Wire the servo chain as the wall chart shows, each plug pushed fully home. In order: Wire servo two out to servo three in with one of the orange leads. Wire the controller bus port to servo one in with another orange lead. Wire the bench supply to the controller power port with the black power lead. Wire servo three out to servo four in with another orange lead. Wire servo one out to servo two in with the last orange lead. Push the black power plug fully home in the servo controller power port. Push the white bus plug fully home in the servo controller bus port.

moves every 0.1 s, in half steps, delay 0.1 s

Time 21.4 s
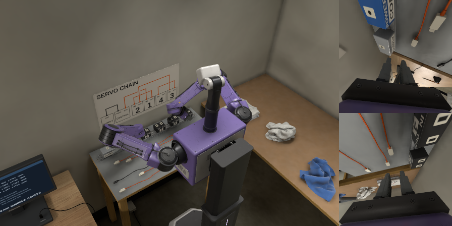C542 R531862635554573541444495583026e564768619 L412864561430570487543527414026e428770511

R504526501503500480500 L517522480458478495500
R504524501502500482500 L512520483464482495500
R502522500502500486500 L510520487472486496500
R502524500 L507520491482492498500
R502526500 L507522495
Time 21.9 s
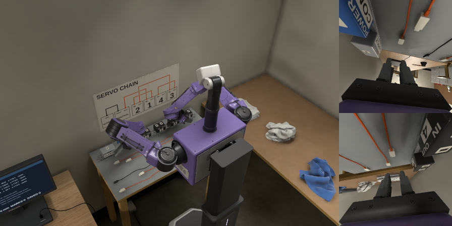C542 R532868635563565542444500583026e556773617 L415868558436565459555502416026e433775523

R502522500 L504518497
R500514500 L502514498
L500506500
hold
hold
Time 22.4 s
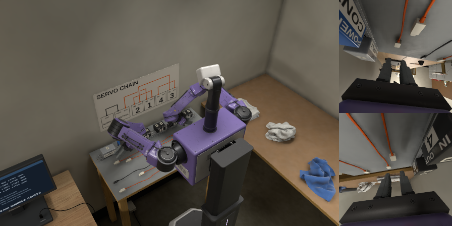C542 R532871635563565543444500583026e556776617 L415871557437564457556500417026e434777524

R500516500 L500516502e498516500
R500534502 L500532502e499528504
R500554502 L500552502500502500500e501542508
R500562502 L499560504
R500556500 L500556502
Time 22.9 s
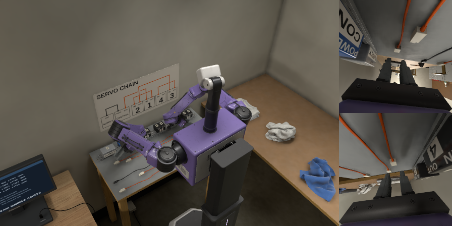C542 R532877635564564543444500583026e555779617 L415877558436564457556500417026e434780524

R500544500 L500544500
R500528500 L502528500
R500518500 L502518500
hold
R500504500
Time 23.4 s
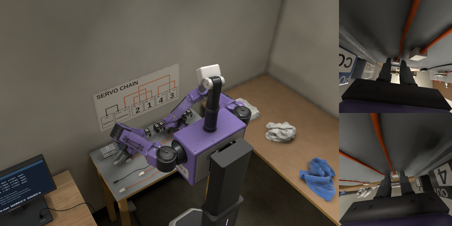C542 R532885635563565543444500583026e553787616 L415885558436564458555500417026e435787527

hold
hold
R500500500500500500474 L500500500500500500474
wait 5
R500496500502500502500 L500494500502500500500
R500486500501500506500 L502480500506500499500
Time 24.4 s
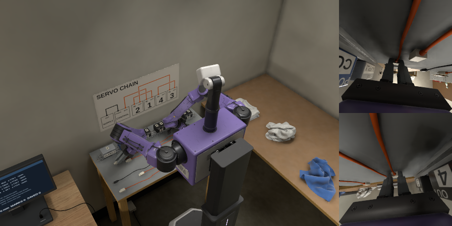C542 R532885635563564543444500583016e553787616 L415885558436564458555500416016e435787527

R498476502504500515500 L503468504516500498500
R498470502509500527500 L507458509529502498500
R496468501513498538500 L510456515539502497500
R494464503515498542500 L514454520545504496500
R492462503515496544500e573458527 L515454522547504494500
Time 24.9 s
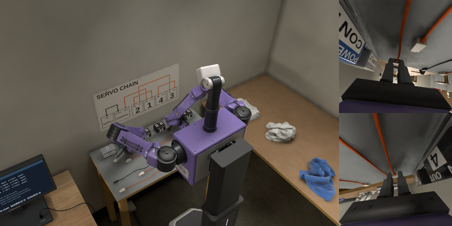C542 R531880636552571547444486582016e561779620 L416878560437571470554513417016e430780518

R489462505513494544500e579466526 L519454523547506494500
R491462505512490546500e582466523 L521454525547510492500
R491460505510488546500 L524454529545512492500
R491458505510486546500 L526452532545514492500
R491456505509486543500 L530450534543514491500
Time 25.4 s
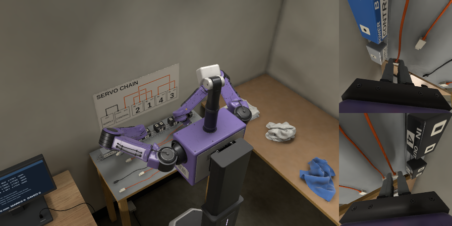C542 R529872637524580556448462577016e578771625 L421868565440580500551538423016e424775502

R491452505507484543500 L534450537542518487500
R493450505503480543500 L537448541540520485500
R493446505499478542500 L541448542539522481500
R495444505495476540500 L547446544535524478500
R495442505487474537500 L552446547530526474500
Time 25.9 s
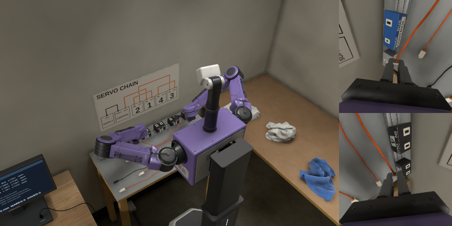C542 R528863638494581559453446570016e595768626 L427859572448581528546554430016e422775491

R499444506482474534500 L556450550524526471500e496514455
R501446508476474529500 L558456552518526466500
R503448508470474526500 L558462550513526461500
R505452511465476522500 L558468550505524458500
R506456515461478519500 L558476548500524456500
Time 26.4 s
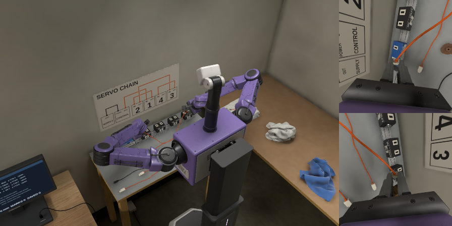C542 R528851639465583544454444569016e623771620 L439848582473582550546557431016e421776482

R510464519458482515500 L557484546496520455500
R511472524456482513500 L555490545494518455500
R513482526454484510500 L553494543492516455500
R513492526454486510500 L551498543490514454500
R511502524453490508500 L550502539488512452500
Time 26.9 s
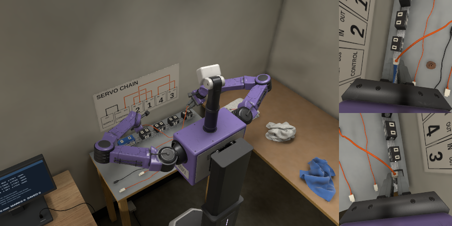C542 R530844643451587509448463577016e634775614 L451845593510587549551537423016e422777489

R509510523453492506500 L546506538488508452500
R506518519453492506500 L544510536486506452500
R502522516453494506500 L542516536486506454500
R501522510457496507500 L536518531487504458500
R499520506463498505500 L529516524490502465500
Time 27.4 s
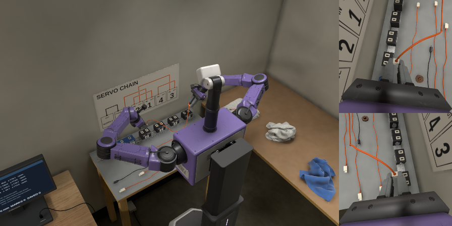C542 R532846648448582477445488583016e628776619 L461846601542582539555512417016e423784500

R500518502475500503500 L520516517493500475500
R498518502486500502500 L513518512496500485500
R498514502494500501500 L509518507
R498512502 L503514504500500498500
L502508502
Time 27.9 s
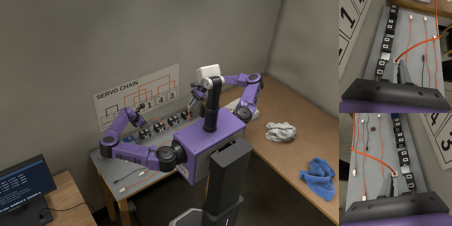C542 R531850649446577465445499583016e624778621 L464850604553577536555500417016e424788504

hold
hold
R500500498
hold
hold
hold
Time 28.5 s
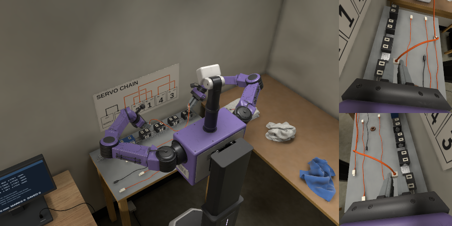C542 R531851649446576465445500583016e623778621 L464851604554576536555500417016e424789504

R488504519498500502500 L490504519
R475510535 L477510537
R463530552495500505500 L469530554
R461548553495500505500 L467550556500500498500
R473560541 L474562543
R485558522 L485560524
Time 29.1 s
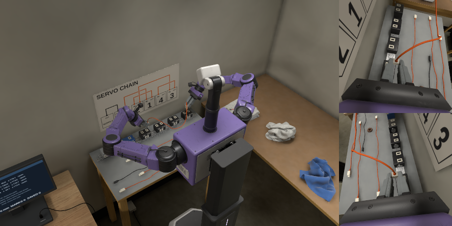C542 R526855655445574462444501583016e614781625 L460855611554576535555500417016e426792511

R495552507 L493550507
R500540500 L498540500
R500530500 L500528500
R500520500 L500520500
R500516500 L500514500
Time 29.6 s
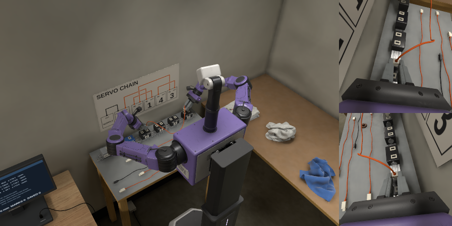C542 R524865658444574462445500583016e608787627 L458865615554576536555500417016e429798515

R500512500 L500512500
R502514498 L500514500
R502518500 L500518500
R500522500 L500522500
R500526500 L500526500
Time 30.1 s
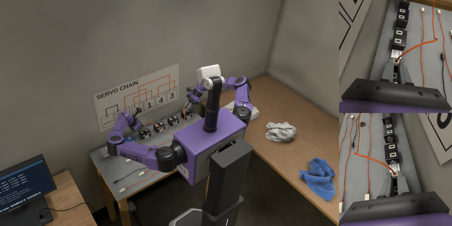C542 R524867658443573463445500583016e607788627 L458867615555575537555500417016e430799515

R500526500 L500526500
hold
R500512500 L500512500
R500508500 L500508500
R500506500 L500506500
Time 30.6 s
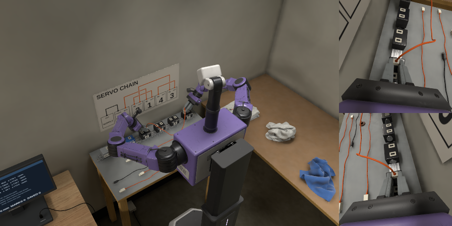C542 R524868658443573462445500583016e607789627 L458868615555575537556501417016e430800515

hold
hold
R500502502500500500500 L500500502500500500500
hold
hold
hold
R500500500
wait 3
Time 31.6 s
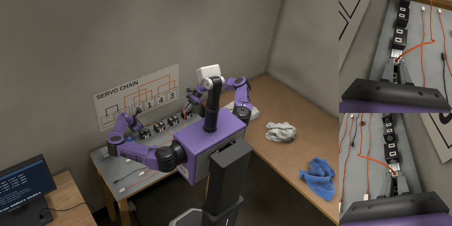C542 R524868658443573462445500583016e607788627 L458868615555576536555500417016e430800515

L500500500
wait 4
R500500500500500500514 L500500500500500500515
R500500500500500500510 L500500500500500500510
hold
hold
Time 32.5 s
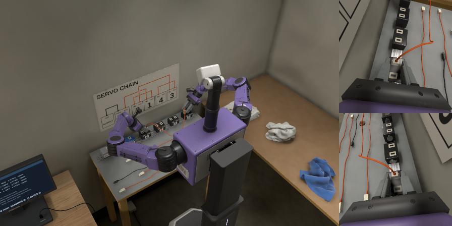C542 R524869658443573462445500583026e607788627 L458868615555576536555500417031e430800515

hold
L500500500500500500505
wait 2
R502498500 L498498498
R508496503 L495496495
R511490505504500499500 L489488493499500504500
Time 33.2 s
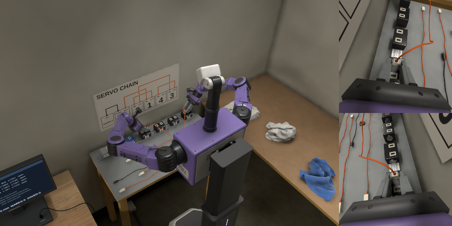C542 R524868659443573462445500583026e608788627 L458868615555576536555500417026e429799515

R515482510508500497500 L485478490501500508500
R515474512518500498500 L481470488504500517500
R516472514529502496500 L477468487508500529500
R517472512539502495500 L476468485511498538500
R517472510545504494500 L476468483515496544500
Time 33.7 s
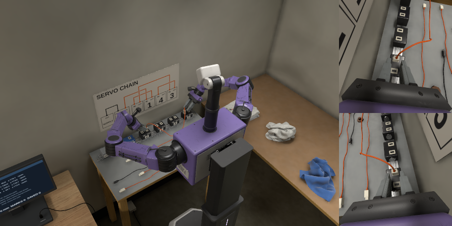C542 R527864661445578471445492583026e614783625 L454864612546580538555508417026e426793511

R517472508547506494500 L474470481514494546500
R515470506547508494500 L477470477514494546500
R516470502547510494500 L475472475513492544500
R516472498547510492500 L476474469511490544500
R517474490545512492500 L476478465509486543500
